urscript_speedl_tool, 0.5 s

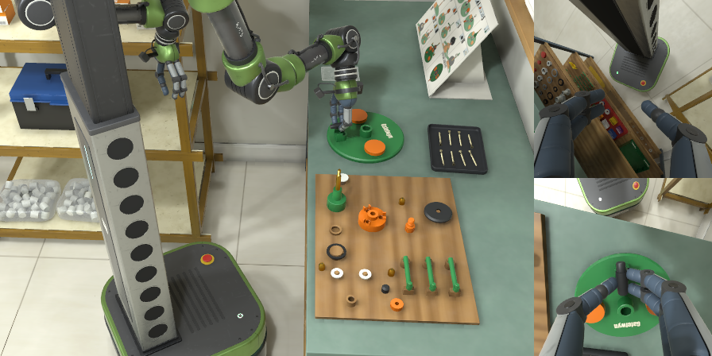R 195 1197 1471, -5 100 4, -24 -5 97, 10, tips 0 -15 145, 12 13 146, -12 13 147. L -280 1157 1566, 9 91 -39, -63 36 69, 50, tips 0 34 145, 12 -33 146, -12 -33 146. Base. Camera 2118, -1 69 72, 100 1 0

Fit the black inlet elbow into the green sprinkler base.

speedl(in_tool([0.000, -0.001, 0.021, 0.00, 0.00, 0.00]), a=5) # right
rq_move(255) # right
set_thumb([0.000, 0.000, 0.000]) # right
set_index([0.000, 0.000, 0.000]) # right
set_middle([0.000, 0.000, 0.000]) # right
speedl(in_tool([0.000, 0.000, 0.000, 0.00, 0.00, 0.00]), a=5) # left
rq_move(154) # left
set_thumb([0.000, 0.000, 0.000]) # left
set_index([0.000, 0.000, 0.000]) # left
set_middle([0.000, 0.000, 0.000]) # left
set_base([0.000, 0.000, 0.000])
